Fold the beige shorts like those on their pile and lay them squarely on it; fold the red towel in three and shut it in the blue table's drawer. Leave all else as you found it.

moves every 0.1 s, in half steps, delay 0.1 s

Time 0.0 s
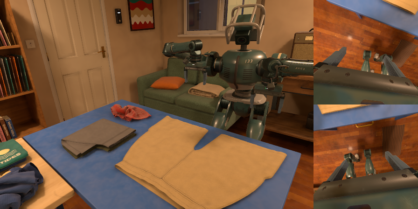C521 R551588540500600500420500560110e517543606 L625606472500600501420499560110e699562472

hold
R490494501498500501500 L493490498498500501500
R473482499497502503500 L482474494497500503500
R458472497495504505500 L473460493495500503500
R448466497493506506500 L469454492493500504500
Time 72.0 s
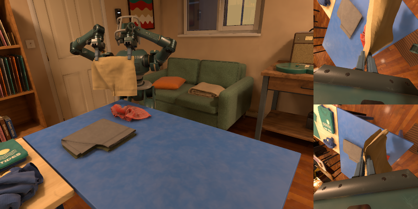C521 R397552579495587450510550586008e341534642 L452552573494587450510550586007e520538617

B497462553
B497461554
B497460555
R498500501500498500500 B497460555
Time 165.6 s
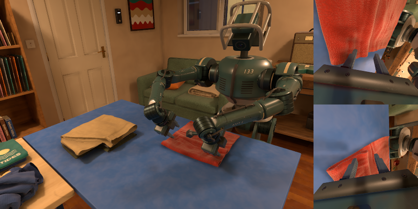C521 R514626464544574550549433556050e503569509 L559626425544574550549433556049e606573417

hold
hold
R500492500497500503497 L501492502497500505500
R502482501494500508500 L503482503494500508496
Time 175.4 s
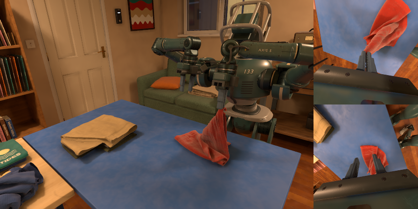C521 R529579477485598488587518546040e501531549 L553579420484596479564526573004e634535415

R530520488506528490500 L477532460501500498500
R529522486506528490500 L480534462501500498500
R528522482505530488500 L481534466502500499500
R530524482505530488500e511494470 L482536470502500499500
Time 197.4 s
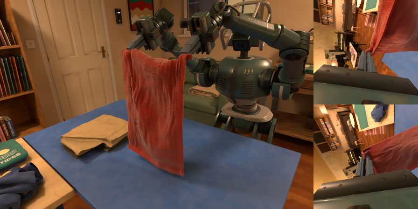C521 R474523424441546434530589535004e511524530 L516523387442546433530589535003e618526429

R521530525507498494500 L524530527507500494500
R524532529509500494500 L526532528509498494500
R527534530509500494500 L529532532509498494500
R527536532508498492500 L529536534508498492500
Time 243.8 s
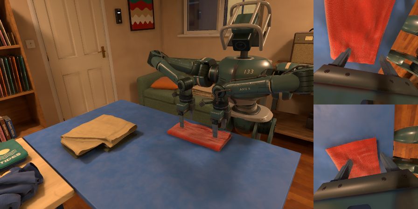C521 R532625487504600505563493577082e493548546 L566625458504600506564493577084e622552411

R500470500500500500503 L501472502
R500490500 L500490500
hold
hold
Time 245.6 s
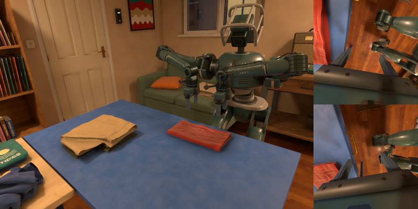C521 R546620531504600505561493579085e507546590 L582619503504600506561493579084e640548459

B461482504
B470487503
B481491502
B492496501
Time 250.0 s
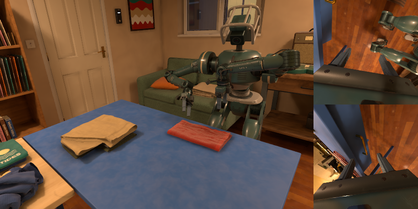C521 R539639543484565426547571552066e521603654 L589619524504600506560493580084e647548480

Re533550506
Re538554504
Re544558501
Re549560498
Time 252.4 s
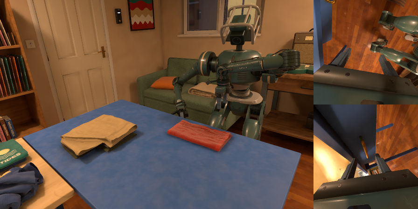C521 R532654537497516401511598515055e535618661 L589620524504600506560493580084e647548480

R498514494486492508500e481498474
hold
hold
R502500499
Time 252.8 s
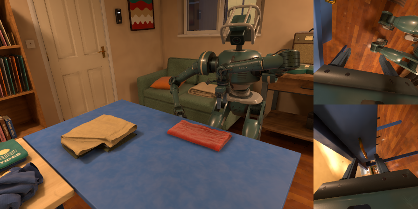C521 R531657537502505400505600505050e529616656 L589619524504600506560493580084e647548480

hold
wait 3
R499498498
hold
hold
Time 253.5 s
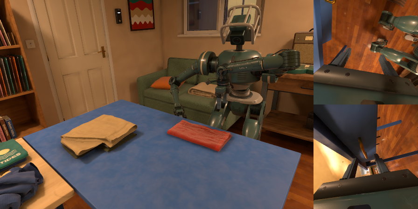C521 R531657536502505400505600505050e529616656 L589620524504600506560493580084e647548480

hold
R502498491500500500497
R504498482500500500494
R504498474
R503498472500500500496
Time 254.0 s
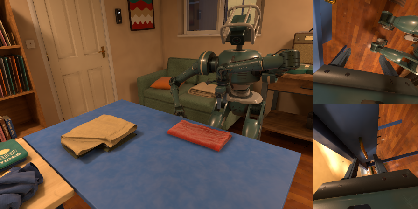C521 R532656534502505400505600505044e529617655 L589619524504600506560493580084e647548480

R503496470
R502498468500500500497
R502500467
R502500467500500500497
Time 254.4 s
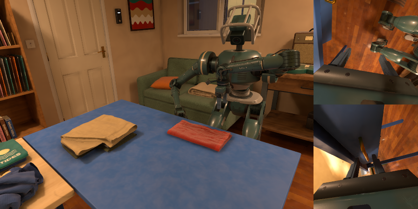C521 R532656528502505400505600505037e530621650 L589619524504600506560493580084e647548480

R502500468
R501500471500500500496
R499500473
R501502479
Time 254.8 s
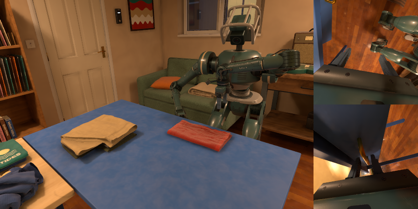C521 R532656521502505400505600505030e531625645 L589619524504600506560493580084e647548480

R501502487
hold
hold
R501500502500500500470
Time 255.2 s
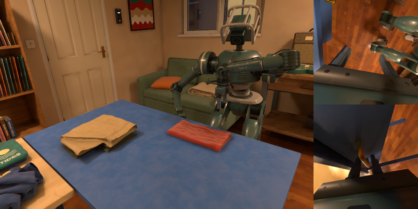C521 R532656518502505400505600505030e531626642 L589619524504600506560493580084e647548480

hold
hold
hold
hold
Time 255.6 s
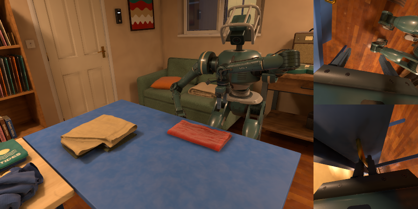C521 R533656518502505400505600505012e531626642 L589619524504600506560493580084e647548480

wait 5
R498496499
R498494499
hold
hold
R501494502
R501494504
R506494507
R509494510
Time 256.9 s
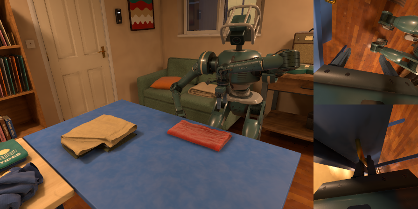C521 R533656518502505400505600505010e531626643 L589620524504600506560492580084e647548480

R512494515
R515494517
hold
hold
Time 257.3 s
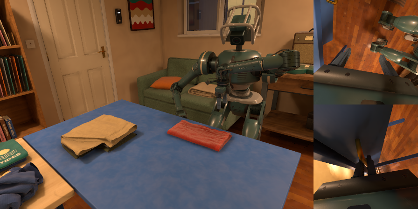C521 R534656519502505400505600506010e532626644 L588620524504600506560492580084e647548480

R506494509
hold
hold
R512494513
R516496521
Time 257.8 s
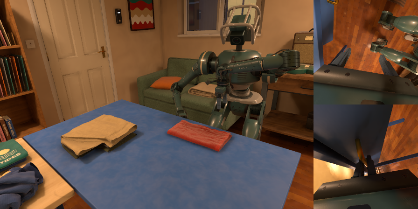C521 R534656520502505400505600506010e532627644 L589620524504600506560492580084e647548480

R521496524
R521496525
R524496527
R524496529
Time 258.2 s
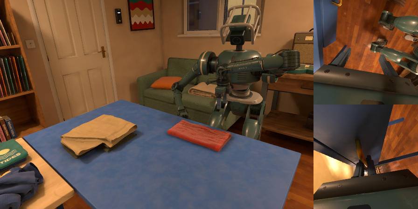C521 R537656523502505400505600505010e534627647 L588620524504600506560492580084e647548480

R525496531
R527496532
R528496534
R529496534
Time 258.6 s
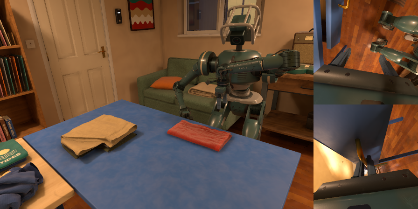C521 R541656527502505400505600505010e537627652 L589620524504600506560492580084e647548480

R529496534
R530496536
R530496536
R530498536
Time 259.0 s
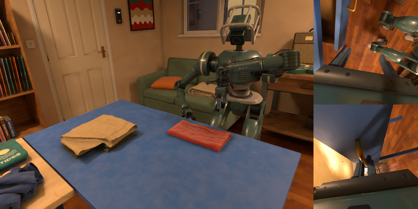C521 R546656534502505400505600505010e540626657 L589620524504600506560492580084e647548480

R530498536
R531498537
R531498537
R531498537
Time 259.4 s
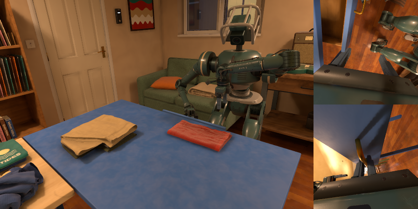C521 R551656539502505400505600505010e543625662 L589620524504600506560492580084e647548480

R531498537
R531498537
R530498536
R528498534
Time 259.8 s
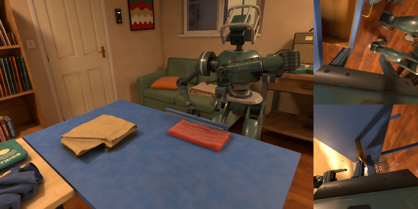C521 R556656545502505400505600505010e546622667 L589620524504600506560492580084e647548480

R528498534
R528498534
R527500532
R525500531
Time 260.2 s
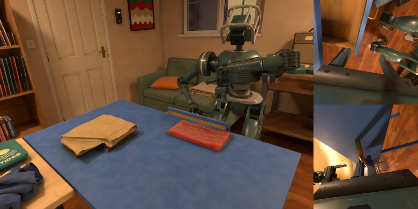C521 R561656550502505400505600505010e548620671 L589620524504600506560492580084e647548480

R525500531
R524500529
R522500527
R519500524
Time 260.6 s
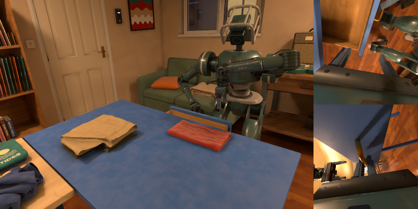C521 R565656555502505400505600505010e549618673 L589620524504600506560492580084e647548480

R513500519
R510500514
hold
hold
R503498505502498499525
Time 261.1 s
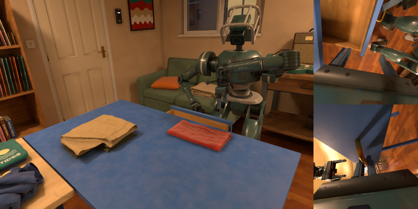C521 R566656556502505400505600505010e549617674 L589620524504600506560492580084e647548480

R499496504502498499540
R495500514501498496500
R494502526502498491500
R496500540502494485500
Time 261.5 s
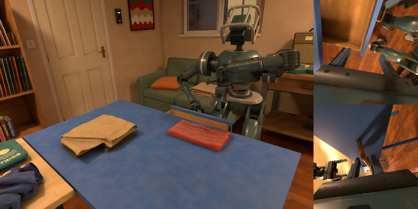C521 R566655558503505400507600505038e548615675 L589620524504600506560493580084e647548480

R498498548503492479500
R501494543504492474500
R507486533503492472500 L499500498
R511478520503492472500 L498496492
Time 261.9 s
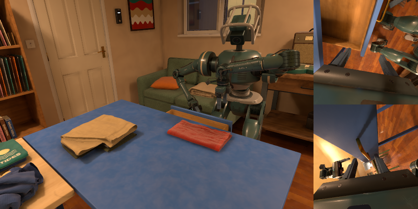C521 R565654567509507401521597508050e539604676 L589620524504600506560493580084e647548480

R516472504503490472500 L498494484500500500497
R517472487503490472500 L496494478
R516472475503490472500 L495494474498502501500
R512470468506490474500 L495494474
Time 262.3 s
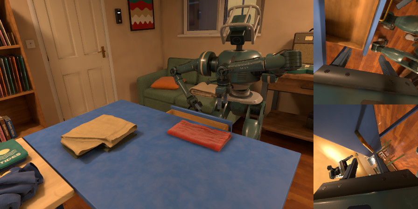C521 R569648567518507402542590514050e533598674 L588619520504600506560493580081e649549480

R509466463506490476500 L495492472
R503462456506488476500 L494492470
R498460451506488476500 L494492470499502502497
R493456448509490479500 L494494469
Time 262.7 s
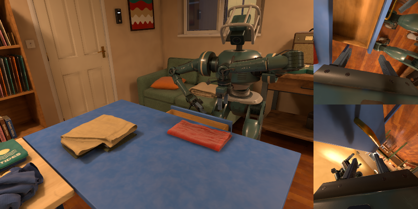C521 R570641558527507404557579522050e530598670 L587617514504600505561494579079e651549479

R493454448511490480500 L494494469
R488456447512490482500 L491494467
R486458448513492486500 L491494467498500501497
R486462454514494490500 L492494469498502501500
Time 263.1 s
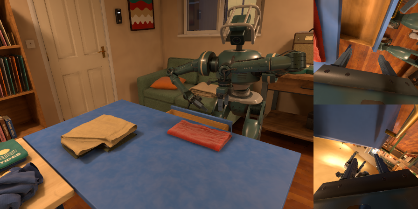C521 R568631547536511407565568533050e525599665 L585616507503600504562495579075e653550478

R486470462513496493500 L493496473
R485474465511496495500 L491496475e502496501
R485478467512498497500 L492496477499500502500
R483480467512498499500 L492496477
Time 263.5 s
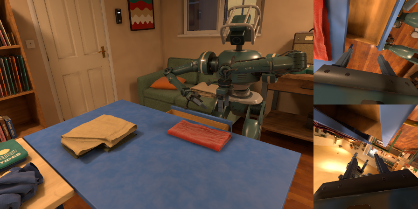C521 R565625538540518410567561541050e519597657 L584615501503600504562495578075e653550478

R486482469514498498500 L494498477498502501497
R478484464516500500500 L491498475
R478484462519500501500e474464455 L489498474
R474486457522500505500e477470450 L488498468
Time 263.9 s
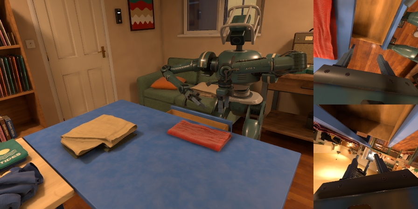C521 R562622531540528413568555549050e513590648 L582614496502600503563497577072e653550478

R471488454524500506500 L486498464498502501500
R469490452527500507508 L486498464
R467492455529500509500 L485498465499500502500
R467494455529500509500 L485498465499500502497
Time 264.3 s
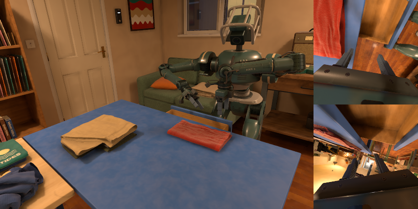C521 R556620522539543419566549557051e509585636 L579614489502600502564497577072e652551478

R468494457530500511500 L483500465
R468494459530500511500 L483500465
R471494460532498512500e495468427 L483500465e487498505
R473496461532498512500 L483500465498502501497e485498506
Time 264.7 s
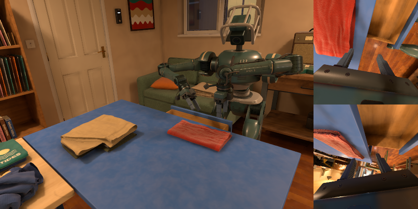C521 R549619513535563431562539568058e506581622 L576614481501600501564498577069e650553478

R474496463530500513500 L483502465
R474498465530500513500 L483504467
R474498465530500513500 L483502467
R474500463530502511500 L484502469
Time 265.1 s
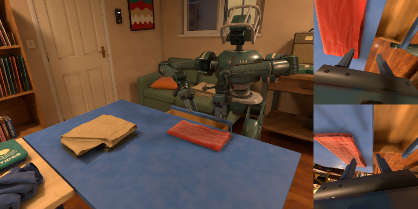C521 R543619504529582451558526578058e507574605 L572614473501600501565499576066e646554479

R474502465528502511500 L484504471
R475502467526502514500 L484504471499500502496
R477502467526504514500 L482504472
R477502469526506512500 L483504474500500500496
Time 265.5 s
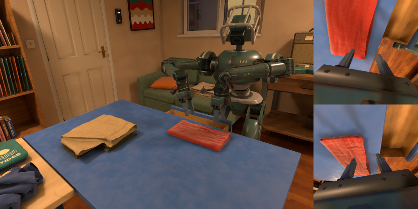C521 R537619496520593470557514581058e513569589 L568615466500600500565499576062e642556480

R478500471524508512500 L485504475500500500500
R478498473522508515500 L486504477
R481496474522508515500 L486504479
R482492478522508515500 L487504481
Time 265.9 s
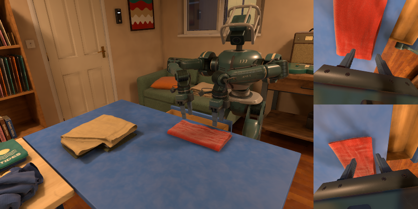C521 R532619490510599487560504580058e522566574 L565616461500600501565499576060e637559482

R485486481520510513500 L487504483
R488484487514508513500 L490504486498500501497
R494492493506504507500
L499500498
